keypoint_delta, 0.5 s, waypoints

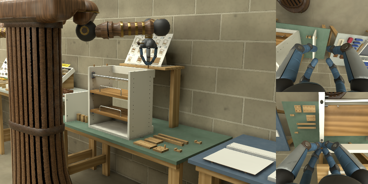R 79 171 2359, 0 100 0, -3 0 100, 3, tips 0 -12 178, 10 0 179, 0 11 178, -12 0 178. L -743 108 2668, 12 98 16, -98 14 -13, 50, tips 0 35 178, 35 0 179, 0 -35 178, -35 0 178. Base. Camera 726, 0 16 99, 100 -2 0

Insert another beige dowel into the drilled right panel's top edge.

R497511497499500505499500496t500522485i465501474m500467475r533501476 L500500500495500499504499500t500500500i500500500m500500500r500501500 B500500500
